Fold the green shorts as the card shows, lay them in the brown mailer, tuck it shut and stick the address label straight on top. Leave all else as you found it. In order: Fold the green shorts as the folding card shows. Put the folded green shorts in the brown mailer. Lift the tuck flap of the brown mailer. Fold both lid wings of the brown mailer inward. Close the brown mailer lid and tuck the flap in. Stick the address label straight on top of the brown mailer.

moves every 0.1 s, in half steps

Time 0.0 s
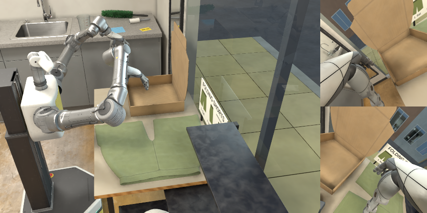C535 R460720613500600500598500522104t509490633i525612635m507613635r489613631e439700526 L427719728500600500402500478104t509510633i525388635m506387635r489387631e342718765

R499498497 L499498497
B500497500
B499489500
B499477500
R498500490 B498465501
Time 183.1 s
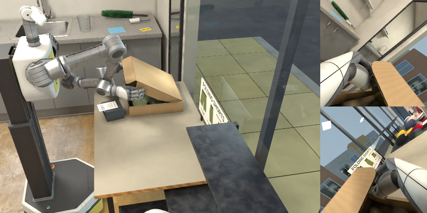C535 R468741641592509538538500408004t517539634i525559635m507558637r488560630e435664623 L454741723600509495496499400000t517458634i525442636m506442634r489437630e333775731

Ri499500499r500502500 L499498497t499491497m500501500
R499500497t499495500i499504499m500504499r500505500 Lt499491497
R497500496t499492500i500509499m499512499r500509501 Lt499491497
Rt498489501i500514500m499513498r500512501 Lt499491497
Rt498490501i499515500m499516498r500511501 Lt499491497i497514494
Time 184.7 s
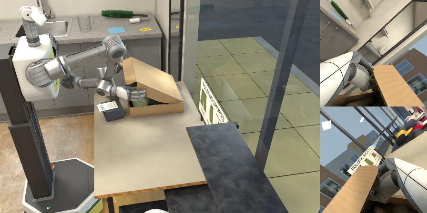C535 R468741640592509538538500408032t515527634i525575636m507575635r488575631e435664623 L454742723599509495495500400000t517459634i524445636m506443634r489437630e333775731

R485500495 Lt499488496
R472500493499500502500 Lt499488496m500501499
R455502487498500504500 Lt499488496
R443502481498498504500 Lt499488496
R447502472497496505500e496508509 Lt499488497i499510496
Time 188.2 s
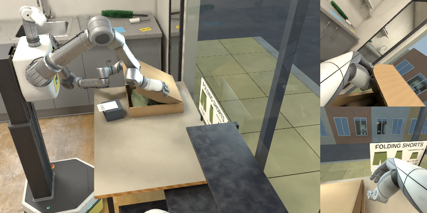C535 R498736629524581553596489473032t515527634i525575636m507575635r488576631e428625578 L454742722599509495495500400000t517459635i525445636m506443634r489437630e333776731

R531502527483484498500e510512529 Lt499488496
R531504528485484499500e510514534 Lt499489496
R531506528484484501500e510516538 Lt499489496
R530506530484484501500e508516546 Lt499489496
R530506530485486499500e508518553 Lt499488496
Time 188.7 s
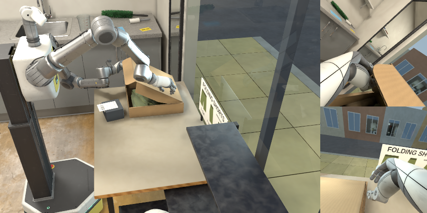C535 R506738637516589543599487490032t515527634i525575636m507575635r488576631e430628587 L454742722599509495495500400000t517459634i525445636m506443634r489437630e333775731

R528506529485486499500e510522543 Lt499488496
R528506529484484501500e514528525 Lt499488497
R526506528484486501500e518532509 Lt499488497
R523506527487486500500e521536493 Lt499488496
R524504528487484498500e523540485 Lt499489496
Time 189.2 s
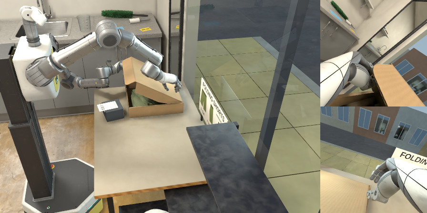C535 R514740644511594532599487504032t515527634i525575636m507575635r488576631e433634592 L454742723599509495495500400000t517459635i525445636m506443634r489437630e333775731

R527506531488484497500e528552474 Lt498489496
R526508537488482497500e534566463 Lt498489496
R525510539487482496500e535578459 Lt499488496
R526512542487482496500e533584469 Lt499488496
R525514544487482496500e528584489 Lt498489496
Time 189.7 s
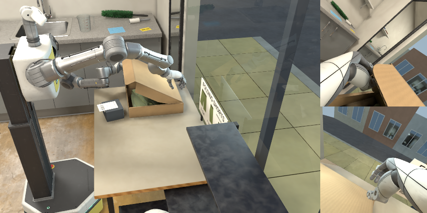C535 R521743655510597521596485522032t515527634i525575636m507575635r488576631e441650585 L454742722599509495495500400000t517459635i525445636m506443634r489437630e333775731

R522514546488482497500 Lt498489496
R519516547488482497500 Lt498489496
R519520547487484496500 Lt498488496
R516524544487484494500 Lt498488496
R513528542489486495500 Lt498488496
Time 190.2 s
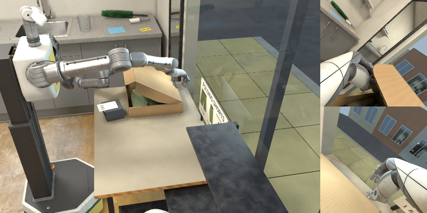C535 R527749667511599511591486538032t515527634i525575636m507575635r488576631e445667591 L454742723599509495495500400000t517459634i525445636m506443634r489437630e333776731

R511534541493488496500 Lt498488496
R508538538495490496500 Lt498488496
R506540532497492496500 Lt498488496
R504534524497496496500 Lt498488496
R501526516497498496500 Lt498488496
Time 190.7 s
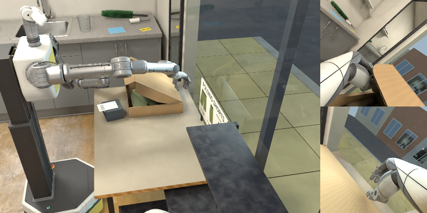C535 R530759676512599507588486545032t515527634i525575636m507575635r488576631e444683601 L454742723599509495495500400000t517459634i525445636m506443634r489437630e333776731

R500514509499498497500 Lt498489496
R496506503 Lt498489496
Lt498488496
Lt498488497
R496496498 Lt498488497
Lt498488496
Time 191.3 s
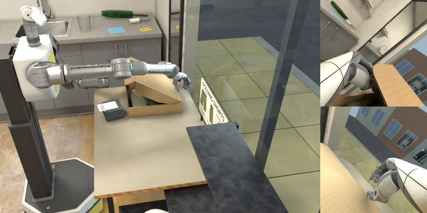C535 R530760677512599507588486546032t515527634i525575636m507575635r488576631e444686603 L454742723599509495495500400000t517459635i525445636m506443634r489437630e333776731

Lt498488496
Lt498489496
Lt498489496
R495496497 Lt498489496
Lt498489496
Lt498488496
Lt498488496
Lt498488496
R495500497 Lt498489496
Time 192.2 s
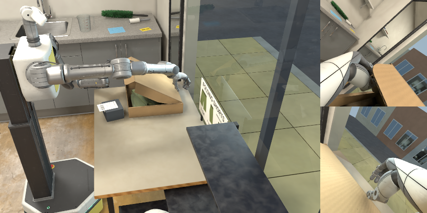C535 R530760677512599507588486546032t515527634i525575636m507575635r488576631e444686603 L454742723599509495495500400000t517459634i525445636m506443634r489437630e333776731

R494508499 Lt498489496
R494516499 Lt498489496
R494520499 Lt498488496
R493520496 Lt498489497
R495514497t499495501 Lt498489497
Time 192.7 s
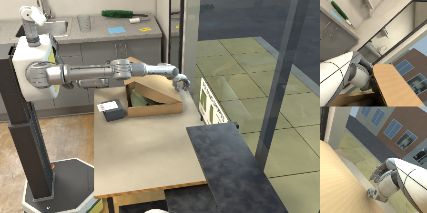C535 R530763677512599507588486546025t516533633i525575636m507575635r488576631e443688604 L454741723599509495495500400000t517459634i525445636m506443634r489437630e333775731

R495510497t499492502 Lt498489496
Rt498490502 Lt498489496
Rt498489502 Lt498489496
R496510498t498487502 Lt498489496
Rt498486502 Lt498489497
Rt497485502 Lt498489497
Rt497485502 Lt498489497
Rt497484503 Lt498489496
Rt497483503 Lt498489496
Rt497482503 Lt498489496
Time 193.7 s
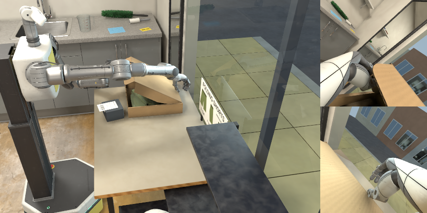C535 R530762677513599507588486546027t515532634i525575636m507575635r488576631e443688604 L454742723599509495495500400000t517459634i525445636m506443634r489437630e333775731

Rt497481502 Lt498489496
Rt497480502 Lt499491497i498507497m500500501
R493514496t496479502 Lt500497499i499502499m500500501
Rt496478501 Lt500501500i500499500m500499500
R493512496 Lr500499500
Rt496477501 Lt500501500i500499500m500499499r500498500
Rt496477501 Lt500501500m500498500
Lt500503500i500497500m500497500r500496500
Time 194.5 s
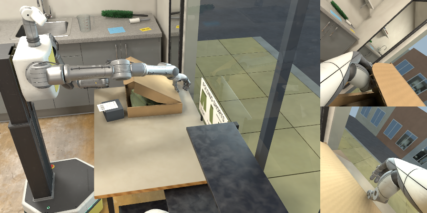C535 R530762677513599507588486546031t515527634i525575636m507575635r488576631e443688604 L454742723599509495495500400004t517461634i525442636m506441634r489435630e333775731

Rt496478501 Lt499506500i500490500m500493501r500493500
Lt499508500i500486499m500489501r500490501
Rt497483501 Lt498510499i500486499m500487501r500488501
Rt498489501 Lt499508500i500491500m500490501r500491501
Rt499492501 Lt499504500r500495500
